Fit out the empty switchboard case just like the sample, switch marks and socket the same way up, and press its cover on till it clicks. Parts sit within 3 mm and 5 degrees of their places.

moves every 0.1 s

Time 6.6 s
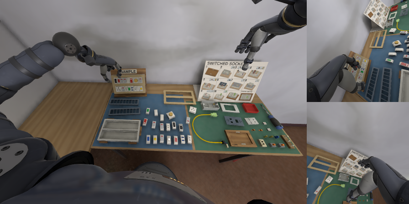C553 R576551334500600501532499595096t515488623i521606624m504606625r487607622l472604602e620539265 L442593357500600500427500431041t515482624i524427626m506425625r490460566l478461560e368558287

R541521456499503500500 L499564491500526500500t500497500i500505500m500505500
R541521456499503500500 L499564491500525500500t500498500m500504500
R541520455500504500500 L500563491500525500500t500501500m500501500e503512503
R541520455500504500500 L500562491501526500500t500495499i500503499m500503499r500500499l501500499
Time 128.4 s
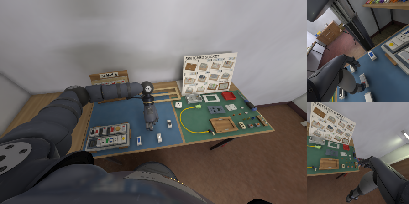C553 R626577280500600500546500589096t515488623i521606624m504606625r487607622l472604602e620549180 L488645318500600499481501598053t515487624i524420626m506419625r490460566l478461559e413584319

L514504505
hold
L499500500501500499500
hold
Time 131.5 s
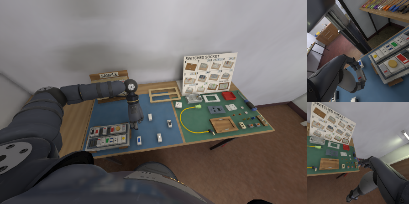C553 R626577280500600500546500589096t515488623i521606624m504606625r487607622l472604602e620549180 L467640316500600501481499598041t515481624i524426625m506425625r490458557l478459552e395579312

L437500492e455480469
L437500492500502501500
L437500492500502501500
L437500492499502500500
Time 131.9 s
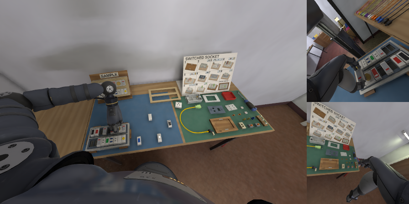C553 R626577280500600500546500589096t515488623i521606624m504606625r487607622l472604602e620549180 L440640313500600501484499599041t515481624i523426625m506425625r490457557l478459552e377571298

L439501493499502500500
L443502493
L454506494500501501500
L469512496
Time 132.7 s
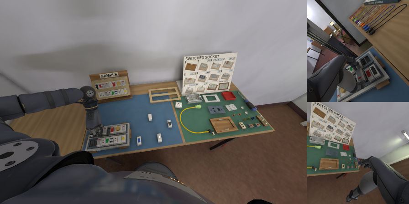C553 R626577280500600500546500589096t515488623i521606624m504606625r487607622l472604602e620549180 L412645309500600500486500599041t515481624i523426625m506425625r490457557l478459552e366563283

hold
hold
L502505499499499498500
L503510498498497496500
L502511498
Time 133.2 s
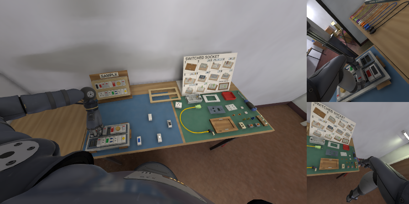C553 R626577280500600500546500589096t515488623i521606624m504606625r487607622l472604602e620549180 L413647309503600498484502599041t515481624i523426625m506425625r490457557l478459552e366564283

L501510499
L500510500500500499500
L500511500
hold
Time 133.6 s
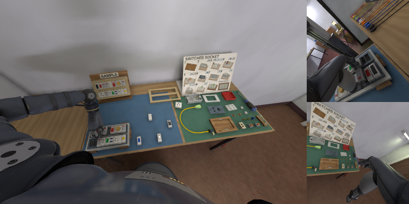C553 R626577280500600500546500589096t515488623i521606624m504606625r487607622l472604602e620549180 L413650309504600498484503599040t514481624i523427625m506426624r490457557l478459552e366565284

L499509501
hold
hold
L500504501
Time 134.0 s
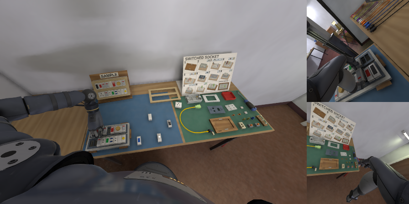C553 R626577280500600500546500589096t515488623i521606624m504606625r487607622l472604602e620549180 L413650309504600498484503599041t514481624i523426625m506425624r490457557l478459552e366565284

L500499501
L499494501
L500489500
L500491499
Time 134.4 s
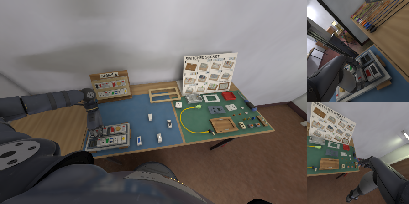C553 R626577279500600500546500589096t515488623i521606624m504606625r487607622l472604602e620549179 L413648309504600498484503599041t514481624i523426625m506425625r490457557l478459552e366564283

hold
L500499500
hold
hold
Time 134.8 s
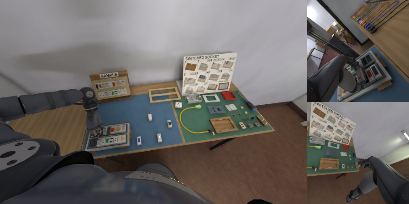C553 R626577280500600500546500589096t515488623i521606624m504606625r487607622l472604602e620549180 L413647309504600498484503599041t514481624i523426625m506425625r490457557l478459552e366563283

hold
L502503502494500509500
L504507505489501517500e519519530
L504508505491501513500
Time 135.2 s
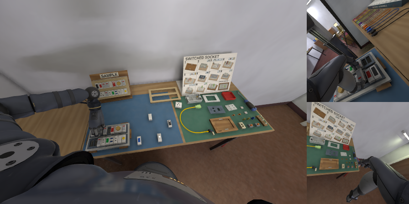C553 R626577280500600500546500589096t515488623i521606624m504606625r487607622l472604602e620549180 L413648309496600493484507598041t514481624i523426625m506425625r490457557l478459552e370568289

L501507503
L500504501
L501501501502500499500
L498501499506500492500
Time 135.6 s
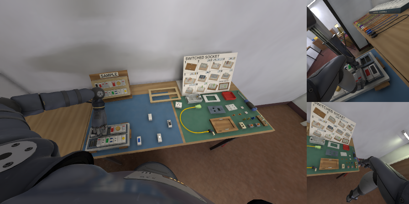C553 R626577280500600500546500589096t515488623i521606624m504606625r487607622l472604602e620549180 L414650310489599488484510598041t514481624i523426625m506425625r490457557l478459552e372569292

L494503496510500486500
L495505496508500489500
L497507497504500495500
hold
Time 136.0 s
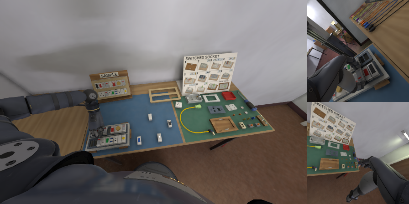C553 R626577280500600500546500589096t515488623i521606624m504606625r487607622l472604602e620549180 L413651309502600498484502599041t515481624i523426625m506425625r490457557l478459552e367565285

L500502500
hold
hold
L500504500
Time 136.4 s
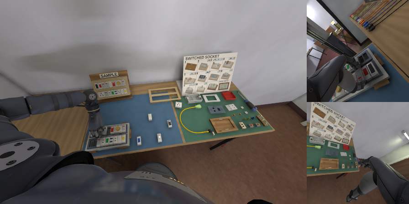C553 R626577280500600500546500589096t515488623i521606624m504606625r487607622l472604602e620549180 L412652309503600498484502599041t515481624i523426625m506425625r490457557l478459552e367565285

L500507500
L500506500
hold
hold
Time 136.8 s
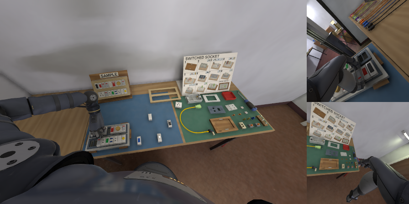C553 R626577280500600500546500589096t515488623i521606624m504606625r487607622l472604602e620549180 L412654309503600498484502599041t515481624i523426625m506425625r490457557l478459552e368566285

hold
Lt500494499i500503499
Lt500498500i500501500m500501500
Lt500501500i500499500m500499500
Lt500502500i500498500m500498500
Lt500504500i500497500m500496500
Lt500505500i500496500m500495500
L500500500t500505500i500495500r500501502l500502502
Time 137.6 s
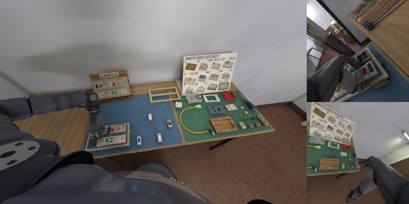C553 R626577280500600500546500589096t515488623i521606624m504606625r487607622l472604602e620549180 L412654309503600498484502599048t514485624i524423625m506422625r490457557l478459552e368566285

Lr500503504l501502503
Lt501501500m500498500r500502506l501501505
hold
Lm500498500r500499503l500500503
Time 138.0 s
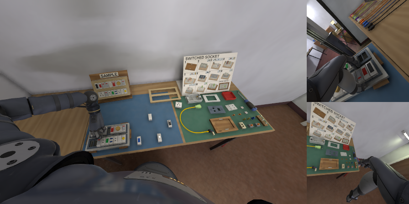C553 R626577280500600500546500589096t515488623i521606624m504606625r487607622l472604602e620549180 L412654309503600498484502599054t515488624i524419625m506420625r490460562l479461556e368566285

Lt500499500r500500502
L500497500m500499501r500500502l500500502
L501486500501500500500
L506476501502500501500
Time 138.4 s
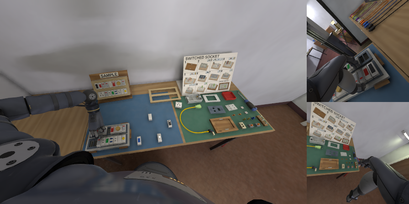C553 R626577280500600500546500589096t515488623i521606624m504606625r487607622l472604602e620549180 L413650309503600499484501599054t515487624i524419625m506418626r490460566l479461559e367565284

L524476508502500501500m500501500
L543483515
L554492520500501500500
L557498521e531519539
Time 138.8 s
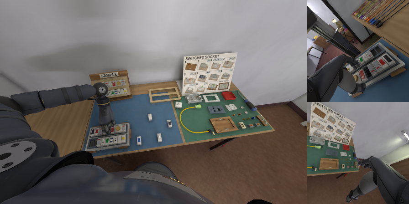C553 R626577280500600500546500589096t515488623i521606624m504606625r487607622l472604602e620549180 L431644316502600500485500599053t515487624i524419625m506419626r490460566l479461560e372569292

L557500521500501500500
L557499520
L557500519500501501500
L557500519
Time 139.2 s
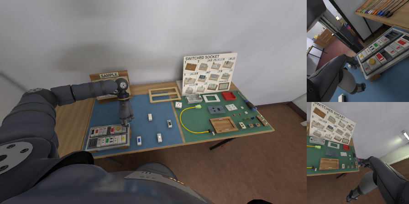C553 R626577280500600500546500589096t515488623i521606624m504606625r487607622l472604602e620549180 L455644324500600500487500599053t515487624i524419625m506419626r490460566l479461560e389577308

L557500520
L556500520e549508527
L553500519501501500500
L549500517
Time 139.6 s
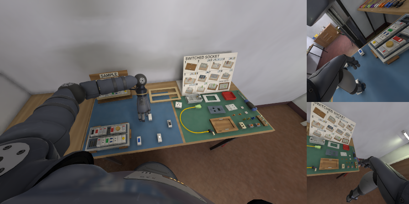C553 R626577280500600500546500589096t515488623i521606624m504606625r487607622l472604602e620549180 L476644331500600500487500599053t515487624i524419625m506419626r490460566l479461560e410581320

L539503513
L527505509
L514504505
hold
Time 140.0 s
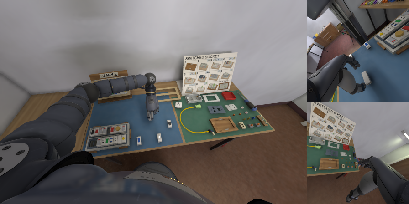C553 R626577280500600500546500589096t515488623i521606624m504606625r487607622l472604602e620549180 L489646336500600500487500599053t515487624i524419625m506419626r490460566l479461560e423583323

hold
L499500500500501500500
hold
L500500500500500500500
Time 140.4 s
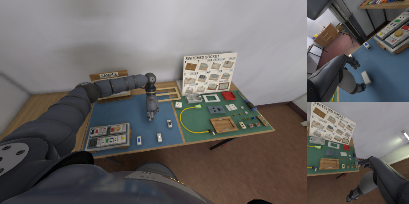C553 R626577280500600500546500589096t515488623i521606624m504606625r487607622l472604602e620549180 L489646336500600500488500599053t515487624i524419625m506419626r490460566l479461560e423583323

L500502499
L499514499
L499525500
L500527500
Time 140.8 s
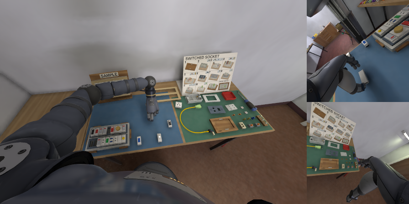C553 R626577280500600500546500589096t515488623i521606624m504606625r487607622l472604602e620549180 L489652336500600500488500599053t515487624i524419625m506419626r490460566l479461560e424585322

L501521500e506506498
L500512500
hold
hold
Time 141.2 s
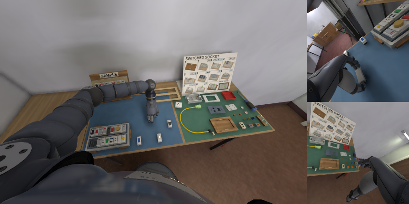C553 R626577280500600500546500589096t515488623i521606624m504606625r487607622l472604602e620549180 L489657336500600500488500599053t515487624i524419625m506419626r490460566l479461560e426587322

hold
Lt500496500i500504500m500505499
Lt500495500i500505500
Lt500495500i500505500m500505500
Lt500501500i500500501m500500501
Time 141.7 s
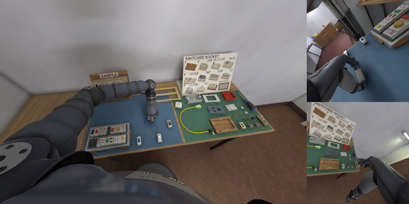C553 R626577280500600500546500589096t515488623i521606624m504606625r487607622l472604602e620549180 L489657336500600500488500599047t515485624i524423626m506423626r490460566l479461560e426587322

Lt500496500i500501500m500501500l500500499
Lt500493499i500503500m500503499r500500497l500500497
Ll501500497
Lt500492499i500504499m500504499r500500497
Li500504499m500504499r500500497l501499498
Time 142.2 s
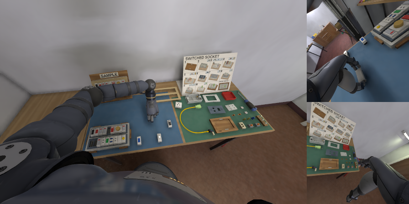C553 R626577280500600500546500589096t515488623i521606624m504606625r487607622l472604602e620549180 L489657336500600500488500599044t515482624i524424625m506424625r490460563l479461557e426587322

Ll500500498
L500499500r500500497l500500498
L499486500i499503500m500503500l500500498
L496470499
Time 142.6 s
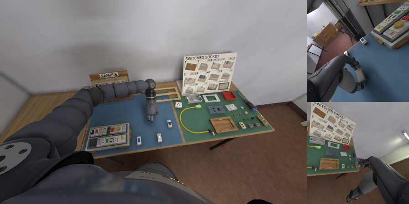C553 R626577280500600500546500589096t515488623i521606624m504606625r487607622l472604602e620549180 L488655335500600500488500599042t515481624i524425625m506425625r491460560l479460554e425586322

L481461493r499499498l500499499
L463463485
L448475480t501493499i500504499m500504499l500499499e444483485
L441488477499499500500e442485478
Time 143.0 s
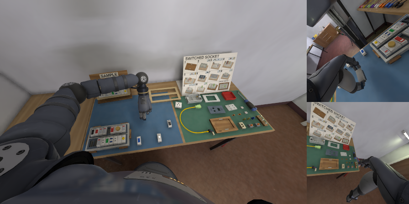C553 R626577280500600500546500589096t515488623i521606624m504606625r487607622l472604602e620549180 L475640331500600501488499599041t515481624i523425625m506425625r490459558l478459553e408580319

L438497476i500503500r500499499e444488472
L438500476e447488467
L439500476e450484464
L439501476
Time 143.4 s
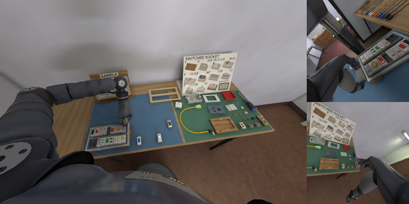C553 R626577280500600500546500589096t515488623i521606624m504606625r487607622l472604602e620549180 L449640320501600500487500599041t515481624i524426625m507425625r490458557l478459552e385574306

L441502477500499500500
L447503479
L461509484
L477514490499500501500
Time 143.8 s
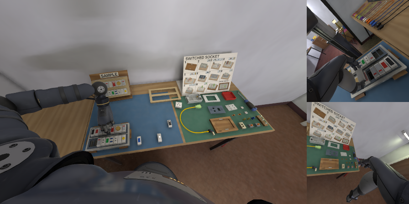C553 R626577280500600500546500589096t515488623i521606624m504606625r487607622l472604602e621549180 L428641312501600501486499599041t515481624i524426625m507425625r490458557l478459552e371567291

L490512496
L497506500
hold
hold
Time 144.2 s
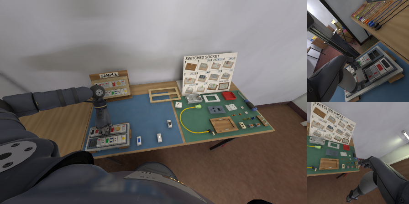C553 R626577280500600500546500589096t515488623i521606624m504606625r487607622l472604602e620549180 L424645311500600500486500599041t515481624i524426625m507425625r490458557l478459552e370567289

L500500500
hold
hold
L501506500499500499500
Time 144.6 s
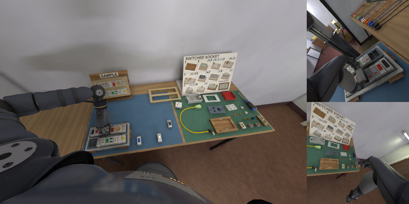C553 R626577280500600500546500589096t515488623i521606624m504606625r487607622l472604602e620549180 L424645311500600500486500599041t515481624i524426625m507425625r490458557l478459552e370567289

L501511500498500497500
L500512500t499493499
L500510501
L500510501
